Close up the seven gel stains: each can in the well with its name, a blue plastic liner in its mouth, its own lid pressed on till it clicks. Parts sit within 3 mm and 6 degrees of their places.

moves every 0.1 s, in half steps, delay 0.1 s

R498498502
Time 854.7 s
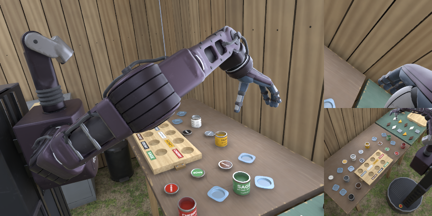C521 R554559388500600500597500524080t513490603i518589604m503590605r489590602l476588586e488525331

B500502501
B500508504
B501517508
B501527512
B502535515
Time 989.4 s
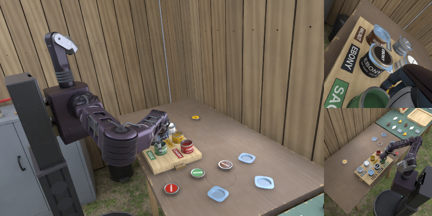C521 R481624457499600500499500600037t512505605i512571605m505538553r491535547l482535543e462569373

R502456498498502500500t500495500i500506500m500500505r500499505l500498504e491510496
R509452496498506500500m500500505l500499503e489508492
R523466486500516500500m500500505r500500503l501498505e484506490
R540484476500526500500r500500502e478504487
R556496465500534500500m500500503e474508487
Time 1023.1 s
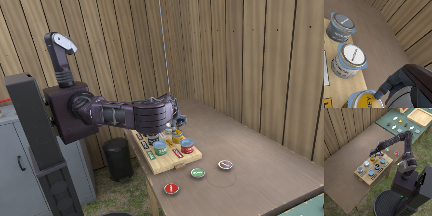C521 R502617477500600500550500587023t513515605i513565606m505536563r492534556l482533550e482560391

R508470459t500484500i500517499
R514480431t499494500i500505500
R523494409t499500500i500497500
R526500395
R527502389i500498500
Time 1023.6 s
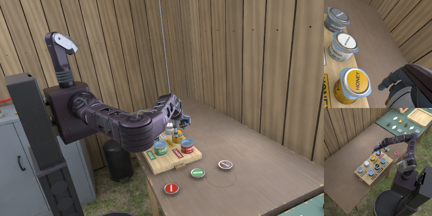C521 R506613459500600500550500587044t512501604i513578605m505536562r492534556l482533550e469568378

R527502387
R527514391e434542466
R525530397e442536474
R524548403e453532482
R525562409e464526488
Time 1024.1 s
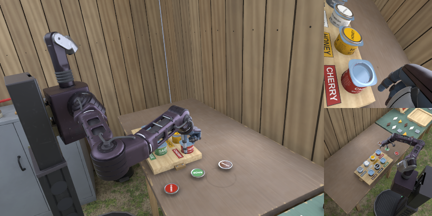C521 R513618432500600501550500587043t512501604i513578605m505536562r492534556l482533550e452578369

R519562426
R512548449
R505528475
hold
R502502500
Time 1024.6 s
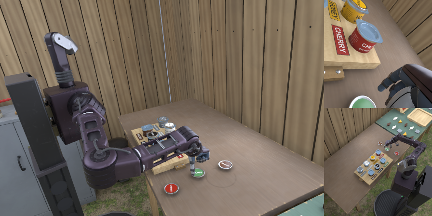C521 R516629420500600500549500587043t512501604i513578605m505536562r492534556l482533550e448581368

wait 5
R499498504
hold
hold
hold
R500508502
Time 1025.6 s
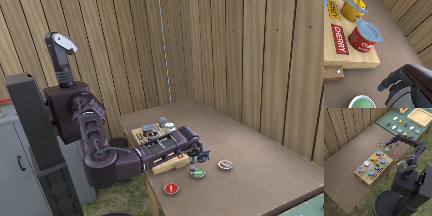C521 R516628421500600500550500587043t512501604i513578605m505536562r492534556l482533550e449581368

R500518502t500501500i500498500
R500524502t500504500i500496500m500500499r500500498l500500499
R499524504i500496500m500500501r500500499
R499522504t500504500i500496500m500500499
R500516502t501500500i500499500m500500501r500500501
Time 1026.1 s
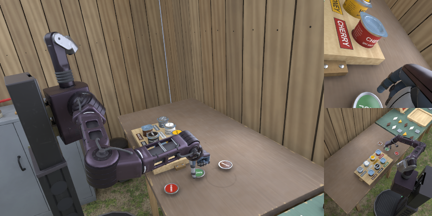C521 R516634421500600500549500587038t512504604i513574605m505536562r492534555l482533550e449581368

Rt500503500i500496500m500500499r500500499
Rt500501500i499500500m500500501r500500501
Ri500501500
R500500502t500504500i500495500r500500501
Rt500505500i500495500
Rt500505500i500495500
Rt500503500i500498500m500500499r500500499
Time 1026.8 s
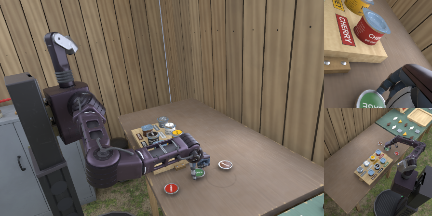C521 R516635421500600500550500587033t512507604i512570605m505536563r492534556l482533550e449581368

R498492502m500500498r500500498l500501499
R497480504
R489458512500496500500i501497500m500500498r500500498l500500498
R476436528500488500500e496502499
R458424544500482500500
R446424556500478500500
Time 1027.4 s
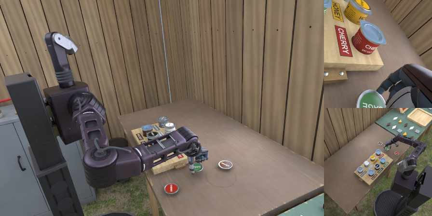C521 R513625424500600500545500589033t512508604i513571605m505536560r492533553l482533548e448580368

R433438568500472502500
R427458577500468502500e514492503
R422478582500466502500e519494506
R422490582500466500500e525492509
R422498582502468500500e530486512
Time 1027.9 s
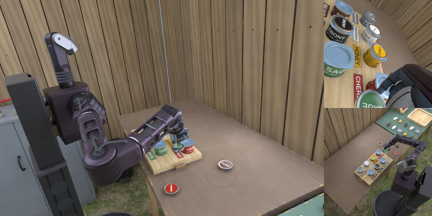C521 R496614441500600499522501598033t512508604i513571605m505536560r492533553l482533547e452578369

R427502579502468502500e540482516
R440504563502474502500
R458510546500482500500
R474512525500490500500
R487508512
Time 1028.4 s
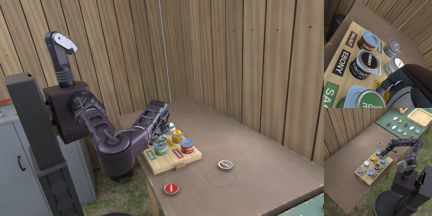C521 R482615456500600499500501600033t512508604i513571605m505536560r492533553l482533547e460574372

hold
hold
Rt501503500i499497500m500500499r500501499
hold
R502502502
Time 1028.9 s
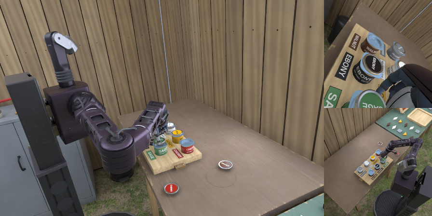C521 R481616457500600500499500600033t513508604i512571605m505536559r492534552l482533547e460574372

R501506504
R499510504
R500510502
R500508502t500501500i500499500
R500508502t499500500i501500500
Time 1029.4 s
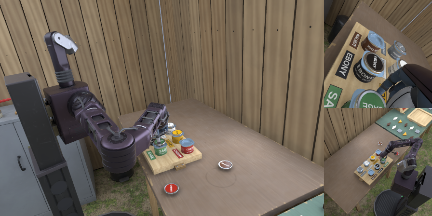C521 R481618457500600500499500600033t513507604i512571605m505536559r492534552l482533547e460573373

Rt500498500i500502500
Rt500496500i500504500
R498496502t500495500i499504500
R498488502i500503500m500500501r500500501l500500501
R500484500t500513500i501488500m500500503r500499503l500500503
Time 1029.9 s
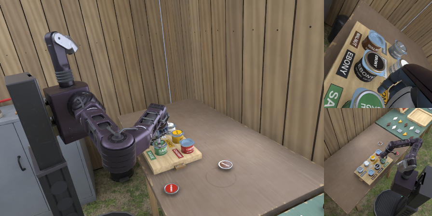C521 R481617457500600500499500600040t513503604i512575605m505536559r492534552l482533548e460573372

Rt500513500i501488500
Ri501489500
Rt500501500i500498500l501500500
Rt500501500i500498500m500500499r500501499l501500499
Rt500502500m500500501r500500501l501500500
Rt500502500i500496500m500500501r499500500
